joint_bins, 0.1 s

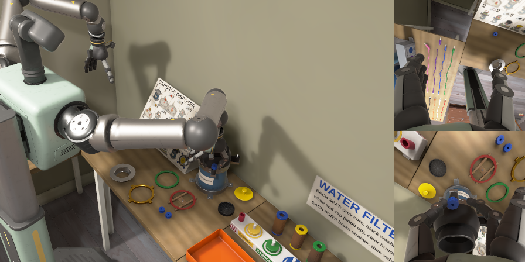R joints 122 64 -128 104 -77 11 1, 493 -417 200, 1 1 -100, -58 81 0, 37, tips 0 -33 146, 23 102 130, 0 22 147, -23 100 131. L joints 140 41 -126 115 -75 33 -113, 477 235 348, 0 0 -100, 0 -100 0, 126, tips 0 76 145, 23 -74 147, 0 -74 147, -23 -74 147. Torso joints 774. Base. Camera -437 -1033 1201, 64 48 -60, 64 -76 7

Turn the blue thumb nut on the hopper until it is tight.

127 128 128 127 128 128 128 40 128 129 128 128 128 128 128 128 128 128 128 128 128 128 128 127 128 128 128 255 128 128 128 128 128 128 128 128 128 128 128 128 128 128 128 128
